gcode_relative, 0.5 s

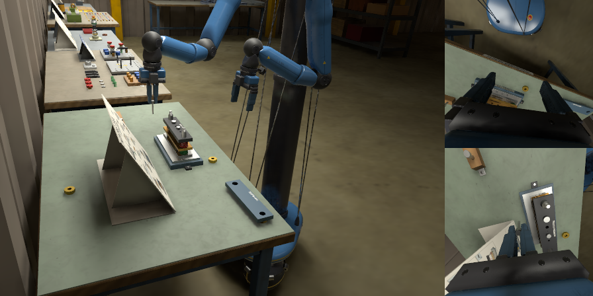R 593 -80 209, 3 0 -100, -94 34 -2, 13. L 294 115 201, 11 -5 -99, 6 100 -4, 94. Base. Camera 1240 1159 691, -57 -69 -44, -79 61 5

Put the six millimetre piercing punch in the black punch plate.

T1 G91 G1 X-29.0 Y102.9 Z-10.5 A-0.3 B1.1 C5.3 S0.0
